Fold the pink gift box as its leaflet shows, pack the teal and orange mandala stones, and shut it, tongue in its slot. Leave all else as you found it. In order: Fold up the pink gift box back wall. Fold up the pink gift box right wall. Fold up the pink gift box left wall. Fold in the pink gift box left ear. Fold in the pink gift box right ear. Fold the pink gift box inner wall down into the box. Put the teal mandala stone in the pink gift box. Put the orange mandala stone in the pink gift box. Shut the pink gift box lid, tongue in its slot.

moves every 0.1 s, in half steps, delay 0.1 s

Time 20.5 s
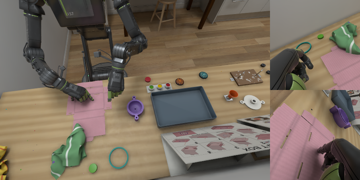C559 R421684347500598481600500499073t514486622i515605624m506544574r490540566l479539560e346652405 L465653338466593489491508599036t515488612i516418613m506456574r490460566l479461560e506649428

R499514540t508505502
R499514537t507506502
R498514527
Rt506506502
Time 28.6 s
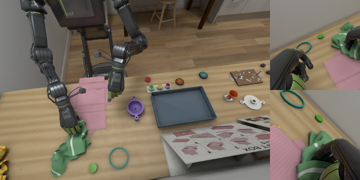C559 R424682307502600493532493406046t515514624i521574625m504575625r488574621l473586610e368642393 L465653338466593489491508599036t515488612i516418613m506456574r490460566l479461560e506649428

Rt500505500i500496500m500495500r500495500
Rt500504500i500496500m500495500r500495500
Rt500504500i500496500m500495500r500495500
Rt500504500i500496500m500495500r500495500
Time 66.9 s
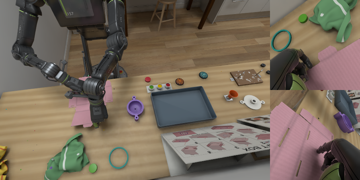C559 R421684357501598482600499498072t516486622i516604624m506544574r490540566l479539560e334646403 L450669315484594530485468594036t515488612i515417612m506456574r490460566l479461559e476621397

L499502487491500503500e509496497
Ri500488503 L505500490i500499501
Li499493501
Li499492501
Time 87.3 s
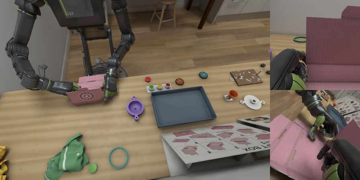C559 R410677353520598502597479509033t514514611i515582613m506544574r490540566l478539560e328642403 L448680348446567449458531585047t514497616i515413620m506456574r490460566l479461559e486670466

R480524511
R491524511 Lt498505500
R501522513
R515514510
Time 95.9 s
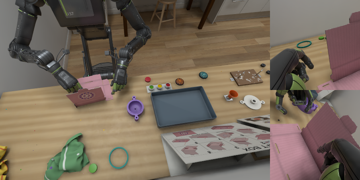C559 R417670356506600497578494437072t516488623i515606624m506544574r490540566l479539560e330645405 L465671356455582465486532593039t515491615i515416616m506457575r490460566l479461560e517656463

R504516502501532504500 L504490513503532486500
R506524503501532504500 L501492513500532486500
R506532503503532503500 L498494510498532486500
R504536502501532501500 L494498508496532487500
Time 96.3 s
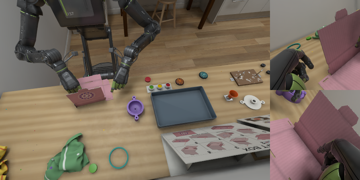C559 R418673356502600498560497420072t516488623i515606624m506544574r490540566l479539560e336649406 L466670359458588477512531594039t515491615i515416616m506457575r490460566l479461560e529645458

R503538503501530501500 L490500507495532486500
R503534503501528501500 L489502505495532486500
R500528503501518501500 L486500505493532487500
R499520501 L486500505493532487500
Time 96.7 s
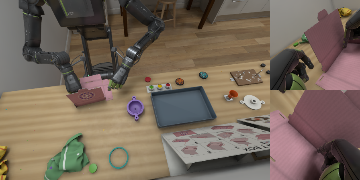C559 R419681357501600500541500409072t516488623i515606624m506544574r490540566l479539560e341654410 L465670361463591484537531588039t515491615i515416616m506457575r490460566l479461560e533638454

R499514501 L486500505495532486500
R499510501 L484500504495532486500
R499510501 L484500504495532486500
Rt500501501 L486502502495532486500
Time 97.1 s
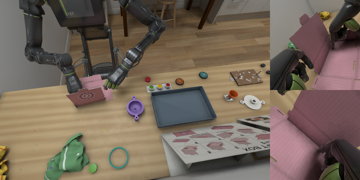C559 R419684356501600500538500407073t515487622i515606624m506544574r490540566l479539560e342655411 L462671362469594488560529575039t515491615i515416616m506457575r490460566l479461560e533635448

L483500502493532484500
Rt500502501 L483500502493532484500
L482500501495532486500
Rt500503501 L484500501495530489500
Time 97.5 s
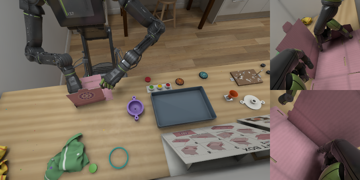C559 R420684356500600500538500407073t515486622i515605624m506544574r490540566l479539560e343655411 L460671362477597490579525557039t515491615i515416616m506457575r490460566l479461560e531635442

L489498500496518493500
hold
Rt500503501 L499498501
hold
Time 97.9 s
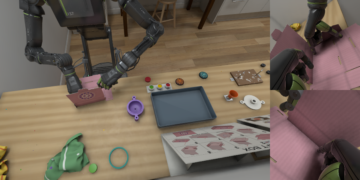C559 R420684356500600500538500407073t515487623i515606624m506544574r490540566l479539560e343655411 L458672362481598490587521544039t515491615i515416616m506457575r490460566l479461560e529634438

Rt500504501
hold
L497498500
hold
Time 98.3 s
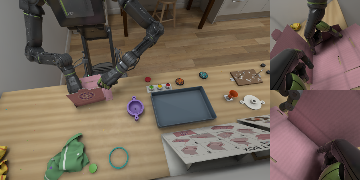C559 R419684356500600500538500407073t515487623i515606624m506544574r490540566l479539560e343655411 L458672362481598490587521545039t515491615i515416616m506457575r490460566l479461560e529634438

L497496500
Rt500505501
hold
hold
R497512503
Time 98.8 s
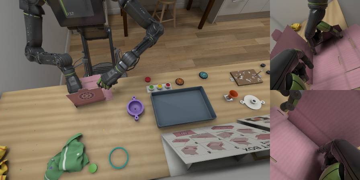C559 R419684357500600500538500407073t515487622i515606624m506544574r490540566l479539560e343655411 L458671362481598490587521545039t515491615i515416616m506457575r490460566l479461560e529634438

R497514500
R500514497500504500500 L502500493501504499500
R503514494500510500500 L506500483500510500500
R506514492499512501500t501505501i500499500 L508500476500510500500
R507514490499514501500t503505501 L508500476500510500500
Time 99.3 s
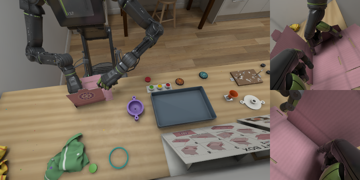C559 R420684356501600500535500406073t513487622i515606624m506544574r490540566l479539560e344656411 L458671361481598491588521542039t515491615i515416616m506457575r490460566l479461560e528634436

R507514490500514500500 L506498478500510500500
R506514492500514500500t505505501 L508500479500510500500
R506514492500514500500t506505501 L506500478500510500500
R506514492500512500500t507505501i500498501 L505498479500510500500
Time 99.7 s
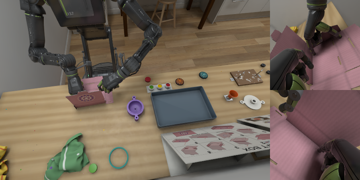C559 R422684354500600500526500403073t511487622i515607623m506544574r490540566l479539560e349656410 L460672356480598492591521535039t515491615i515416616m506457575r490460566l479461560e526634432

R503514494499508501500t508504501 L502498487
Rt509505502
Rt509504502i500497501 L500500500
R499514501499502499500
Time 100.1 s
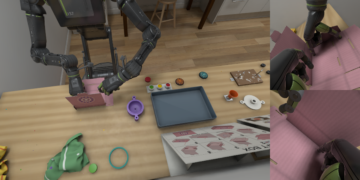C559 R423684353500600500521500402073t512487622i515606623m506544574r490540566l479539560e351657410 L461671353480598493593521531039t515491615i515416616m506457575r490460566l479461560e524634429

Rt509506502
Rt510506501i500499500
hold
R500514503t510505501i500498500
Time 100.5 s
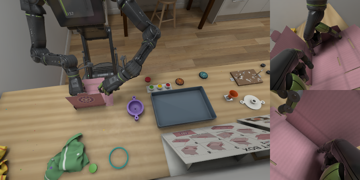C559 R423684352500600500521500402073t513486622i515605624m506544574r490540566l479539560e351657410 L461672353480598493593521531039t515491615i515416616m506457575r490460566l479461560e524634429

Ri500496501
Ri500495501
Rt511504501i500493502
Ri500491502
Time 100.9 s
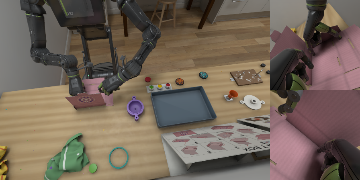C559 R423684352500600500521500402073t514487622i516606623m506544574r490540566l479539560e351657410 L461672353480598493593521531039t515491615i515416616m506457575r490460566l479461560e524634429

Rt510505501i500490503
Ri499488503
Ri500487503
Rt507505501i500488503
Rt506505501 L500498500
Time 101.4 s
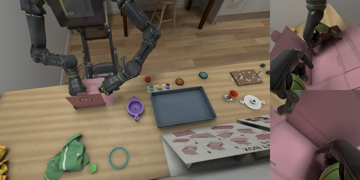C559 R423684352500600500521499402072t517487622i515603624m506544574r490540566l479539560e351657410 L461672353480598493593521531039t515491615i515416616m506457575r490460566l479461560e524634429

hold
Rt505505502
Rt504505501
hold
Rt504505501
Rt504505501
Rt503505501
hold
Rt502505501
L499500501t500499499i500502498
L497514503500504500500t500497500i500502500
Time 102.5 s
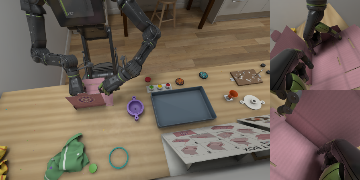C559 R423684352501600499520499402071t517487622i515602625m506544574r490540566l479539560e351657410 L461672353480598493593521531039t515491615i515416616m506457575r490460566l479461560e524634429

Rt502505501i502490503 L496532504500510500500t500499499i500500499
L493540504500512500500t500497500i500502500
Ri502490502 L491538503500512500500t500492499i501508498m500500497r500500498l500500498
L494532503500508500500t500487498i501513497r500500497l501500497e489504491
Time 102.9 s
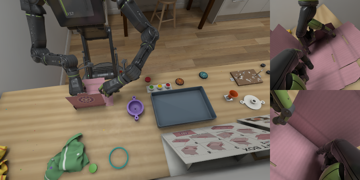C559 R423684352501600499520499402070t517487622i515601625m506544574r490540566l479539560e351657410 L460677354480598494594521525037t515489614i515418615m506457575r490460566l479461560e521636429

L496526501500504500500t500503499i500498498m500500499r500500499l501500499
L500520500t500504500i499495500m500500502r500500501l500500501
L499518501t500508498i499492500r500500502
L500510500t500503498
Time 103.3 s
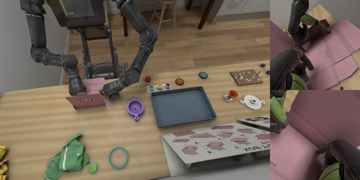C559 R423684352501600499520499402070t517487622i515601625m506544574r490540566l479539560e351657410 L459684354479598495595521522032t515486613i515421613m506457573r490460565l479461559e519637428

Lt499503499l500500501
Lt499503500
hold
Lt499504501
L497502500
L496504498t499504501
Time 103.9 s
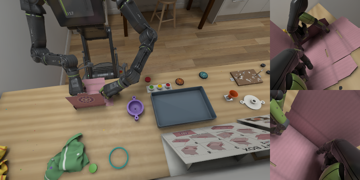C559 R423684352501600499520499402070t517487622i515601625m506544574r490540566l479539560e351657410 L459685354479598495595521522034t515486611i515419613m506457574r490460566l479461560e519638428

L493506498t499504501
L492506497
L489508497t499503502
L486508497
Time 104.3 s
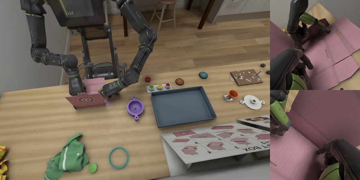C559 R423684352501600499520499402070t516488622i515601625m506544574r490540566l479539560e351657410 L458684354480598495595521522037t515490611i515419613m506457574r490460566l479461560e519638427

L484508498t499501502
L483508500
L484510501t500500502
L487508501t500499501
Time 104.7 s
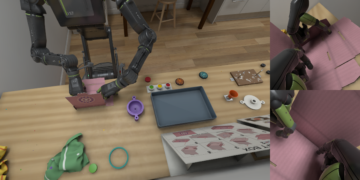C559 R423684352501600499520499402070t516488622i515601625m506544574r490540566l479539560e351657410 L456684353480598495595520522038t514490612i515419613m506457574r490460566l479461560e517638426

L489506500
L489502500t501497501
L489496500
L487490501t501495500
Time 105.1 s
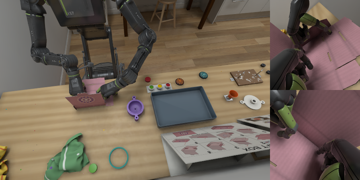C559 R423684352501600499520499402069t516488622i515601625m506544574r490540566l479539560e351657410 L456684353481598495596520522039t514492613i515419613m506457574r490460566l479461560e517638426

L487484501t501494499
Ri501491502 L486478500t501493498
L483476500t501492497
L477476499t501491497
